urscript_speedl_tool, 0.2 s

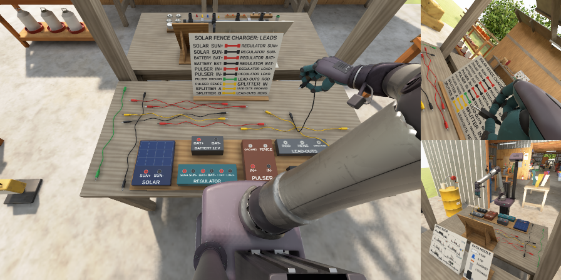R 314 427 440, -22 91 36, -61 -41 68, 0, tips 18 36 105, 19 57 108, 7 45 63, -10 43 56, -22 42 51. Base. Head 0 62. Camera 1643, 0 88 47, 100 0 0

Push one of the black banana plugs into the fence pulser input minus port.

speedl(in_tool([0.135, -0.093, 0.108, 0.12, -0.48, -1.12]), a=5)
rq_move(255)
set_thumb([0.000, 0.000, 0.000])
set_index([0.000, 0.000, 0.000])
set_middle([0.000, 0.000, 0.000])
set_ring([0.000, 0.000, 0.000])
set_little([0.000, 0.000, 0.000])
set_base([0.000, 0.000, 0.00])
set_head([0.00, 0.00])
